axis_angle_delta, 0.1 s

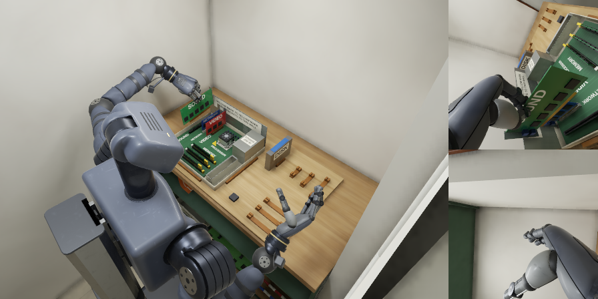R 422 -193 341, 44 58 68, 82 -56 -5, 96, tips 15 -12 123, 21 106 124, 4 106 125, -13 107 122, -28 104 102. L 541 496 205, 51 -9 -85, -10 98 -17, 0, tips 15 -42 123, 23 -52 125, 6 -52 125, -10 -43 55, -22 -42 51. Base. Camera -81 -491 1088, 43 55 -72, 78 -63 -2

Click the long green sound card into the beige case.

right position: 0.0 -0.1 0.0; index: 0.0 0.0 0.0; ring: 0.0 0.0 0.0
left position: 0.3 1.1 -3.2; rotation: 0.87 0.39 0.30 0.3; thumb: 0.9 -4.7 -3.7; index: -0.8 3.0 -1.9; middle: -0.2 2.6 -1.8; ring: 0.0 0.0 0.0; little: 0.0 0.0 0.0
base: 0.0 0.0 0.0
